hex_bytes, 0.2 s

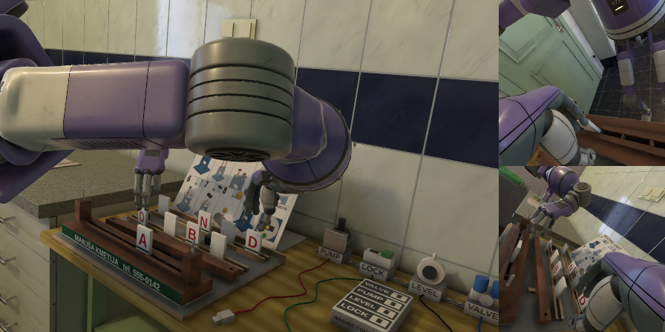R 44 258 737, -11 95 29, -36 -31 88, 35, tips 15 22 124, 24 72 125, 6 72 125, -10 40 66. L -214 296 872, 3 100 -2, -10 2 99, 36, tips 15 -21 124, 24 -72 126, 6 -73 125, -10 -40 66. Base. Camera 446, 2 21 98, 99 -11 0

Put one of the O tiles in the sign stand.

800800800800800800A1D80080080080080080080080080080080080081B9A38317CD7F03DF9F1800800800800800800800800800800800800800800800
